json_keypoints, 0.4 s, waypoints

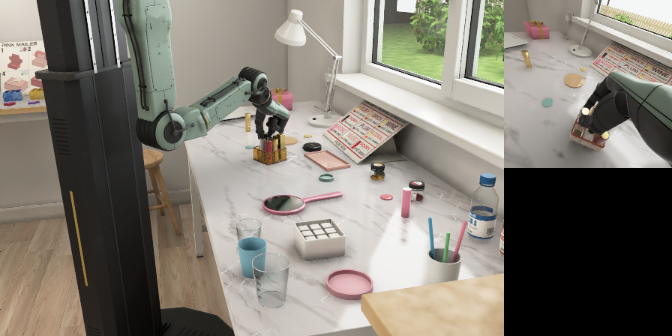R 166 475 84, -32 18 -93, 50 87 0, 5, tips 20 39 149, 22 72 150, 8 54 76, -14 52 68. Base. Camera 793 -1015 553, -39 85 -34, 91 41 -3
{"arm": {"points": [204.3, 453.1, 195.9, 160.3, 463.9, 84.1, 172.5, 485.2, 84.0], "thumb": [19.9, 39.4, 148.6], "index": [21.7, 72.3, 149.9], "middle": [8.4, 54.0, 75.9], "ring": [-13.8, 52.0, 67.6]}, "base": [0.0, 0.0, 0.000]}

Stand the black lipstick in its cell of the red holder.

{"arm": {"points": [204.1, 452.9, 188.8, 160.0, 463.2, 76.9, 172.9, 485.7, 76.9], "thumb": [20.0, 38.4, 148.7], "index": [21.7, 73.3, 149.9], "middle": [8.4, 54.0, 75.8], "ring": [-13.7, 51.6, 67.6]}}
